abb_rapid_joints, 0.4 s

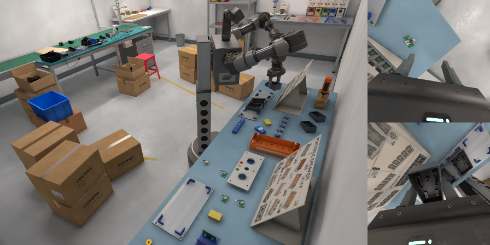R joints 123 29 -111 139 -66 16 84, 374 -193 176, 0 -1 -100, -91 -42 0, 57. L joints 113 21 -121 109 -62 13 -6, 499 172 108, 0 0 -100, 2 100 0, 70. Torso joints 680. Base. Camera -194 -1692 931, -5 82 -57, 100 2 -6
T_ROB_R: MoveAbsJ [122.7,28.5,-110.8,138.9,-66.2,15.5,83.7], vmax, fine, tool0;
T_ROB_R: g_MoveTo 57.0;
T_ROB_L: MoveAbsJ [112.9,21.0,-121.2,109.1,-61.8,13.1,-5.7], vmax, fine, tool0;
T_ROB_L: g_MoveTo 69.8;
Set_torso [679.8];
Set_base [0.0,0.0,0.0];

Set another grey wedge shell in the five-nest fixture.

T_ROB_R: MoveAbsJ [115.2,11.2,-107.7,129.6,-64.9,11.5,74.6], vmax, fine, tool0;
T_ROB_R: g_MoveTo 46.0;
T_ROB_L: MoveAbsJ [112.9,20.9,-121.2,109.0,-61.8,13.2,-5.7], vmax, fine, tool0;
Set_base [0.2,0.0,0.0];
